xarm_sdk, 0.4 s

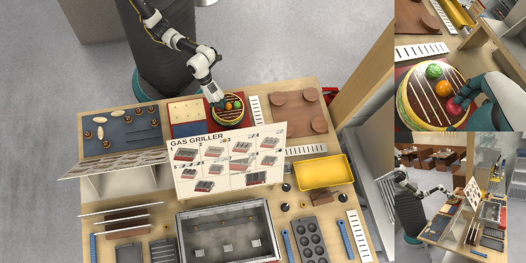R 585 -209 98, 4 0 -100, 99 -13 4, 34, tips 15 21 124, 24 70 125, 6 71 124, -10 40 66, -21 39 60. Base. Camera 1035 -772 1538, -27 26 -93, 73 68 -2
arm.set_servo_cartesian([585.4, -208.9, 98.1, 177.7, -0.3, 82.6])
arm.set_gripper_position(305)
arm.move_thumb(15.1, 21.1, 124.4)
arm.move_index(23.5, 70.2, 124.5)
arm.move_middle(6.4, 70.8, 124.4)
arm.move_ring(-10.1, 40.2, 66.0)
arm.move_little(-21.5, 38.8, 59.7)
base.move(0.0, 0.0, 0.0)

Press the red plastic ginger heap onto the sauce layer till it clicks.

arm.set_servo_cartesian([584.2, -209.5, 125.7, 179.8, -0.1, 82.6])
arm.set_gripper_position(344)
arm.move_thumb(15.3, 20.9, 124.4)
arm.move_index(24.7, 75.3, 126.1)
arm.move_middle(6.4, 74.8, 126.4)
arm.move_ring(-10.1, 39.9, 66.2)
arm.move_little(-20.9, 38.7, 59.9)
base.move(0.0, -0.1, 0.0)
